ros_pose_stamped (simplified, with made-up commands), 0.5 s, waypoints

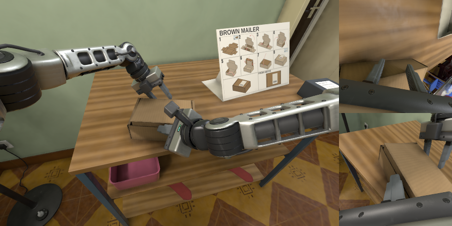R 420 21 75, 58 59 -56, 81 -36 46, 0. L 593 25 64, 1 -55 -84, -11 -83 54, 50. Base. Head 0 42. Camera 124 0 410, 74 0 -67, 0 -100 0
right_pose: {position: {x: 0.4200, y: 0.0211, z: 0.0753}, orientation: {x: -0.681, y: -0.562, z: -0.467, w: 0.046}}
right_gripper: {position: 0.0000}
left_pose: {position: {x: 0.5925, y: 0.0246, z: 0.0635}, orientation: {x: 0.957, y: -0.054, z: 0.022, w: 0.284}}
left_gripper: {position: 0.0503}
base: {forward: 0.0000, left: 0.0000, turn_left: 0.000}
head: {pan: -0.002, tilt: 0.734}

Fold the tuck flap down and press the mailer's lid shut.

right_pose: {position: {x: 0.4210, y: 0.0198, z: 0.0874}, orientation: {x: -0.681, y: -0.560, z: -0.469, w: 0.043}}
left_pose: {position: {x: 0.5900, y: 0.0237, z: 0.0630}, orientation: {x: 0.957, y: -0.056, z: 0.018, w: 0.284}}
